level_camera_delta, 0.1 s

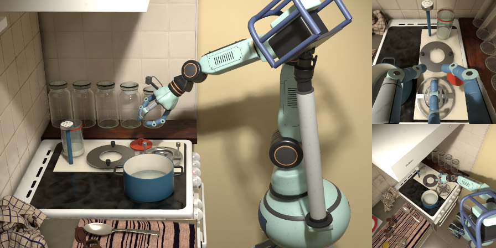R -147 819 1718, -72 70 -1, 35 37 86, 36, tips 0 -26 146, 23 13 147, -22 13 146. Base. Camera 1898, 0 44 90, 100 0 0

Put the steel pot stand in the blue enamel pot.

R500519500500500500501t500500500i500500500m500500500 B500500500
